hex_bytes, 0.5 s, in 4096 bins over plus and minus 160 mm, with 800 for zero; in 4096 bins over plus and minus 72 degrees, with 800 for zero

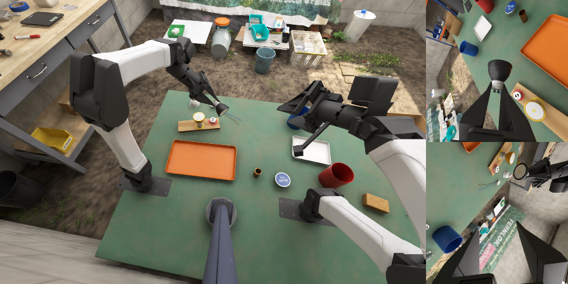R 231 411 348, -44 49 75, -69 -72 6, 75. L 9 453 446, 72 69 -7, -67 66 -34, 20. Camera 1430, 0 85 52, 100 0 0

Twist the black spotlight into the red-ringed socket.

999A4C7C9678890497000A1563F951789A534FCCA4
